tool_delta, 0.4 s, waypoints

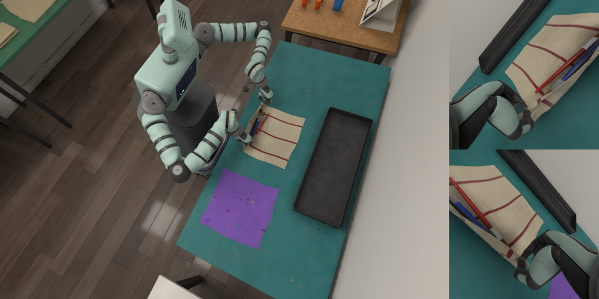R -19 1060 514, -19 98 9, 87 21 -44, 0, tips 15 31 91, 16 42 91, 6 38 53. L 95 1060 745, -18 98 9, -87 -20 44, 0, tips 15 -31 91, 16 -42 91, 6 -38 53. Base. Camera 1117, -9 91 41, 99 10 0

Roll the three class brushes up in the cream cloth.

R500551495516500500500t501512493i502490493m500500500 L500449496484500500500t501488494i502510494m500500500 B500500500
